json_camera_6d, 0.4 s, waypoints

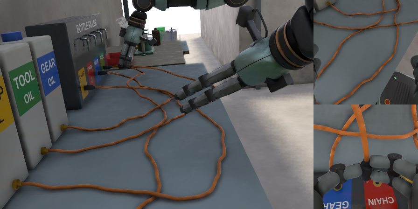R -116 -130 1107, -30 92 25, -2 26 -97, 8, tips 0 -13 130, 12 12 130, -12 13 131. L 108 -25 531, -40 31 86, 84 -25 48, 126, tips 0 75 145, 12 -74 147, -12 -74 147. Base. Camera 301, -10 -94 -32
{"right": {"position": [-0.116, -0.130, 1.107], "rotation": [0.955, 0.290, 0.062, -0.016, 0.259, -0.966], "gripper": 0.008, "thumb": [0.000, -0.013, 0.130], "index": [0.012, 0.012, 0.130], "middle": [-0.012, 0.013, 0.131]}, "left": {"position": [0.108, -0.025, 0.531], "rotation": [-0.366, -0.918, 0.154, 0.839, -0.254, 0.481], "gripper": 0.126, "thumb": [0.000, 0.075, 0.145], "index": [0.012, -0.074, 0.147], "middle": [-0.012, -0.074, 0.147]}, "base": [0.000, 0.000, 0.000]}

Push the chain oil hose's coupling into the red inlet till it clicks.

{"right": {"position": [-0.165, -0.088, 1.091], "rotation": [0.956, 0.283, 0.077, 0.002, 0.258, -0.966], "gripper": 0.000, "thumb": [0.000, 0.007, 0.115], "index": [0.012, -0.003, 0.121], "middle": [-0.012, -0.007, 0.119]}, "left": {"position": [0.107, -0.025, 0.531], "rotation": [-0.366, -0.918, 0.153, 0.839, -0.255, 0.481], "gripper": 0.126, "thumb": [0.000, 0.075, 0.145], "index": [0.012, -0.074, 0.147], "middle": [-0.012, -0.074, 0.147]}, "base": [0.000, 0.000, 0.000]}
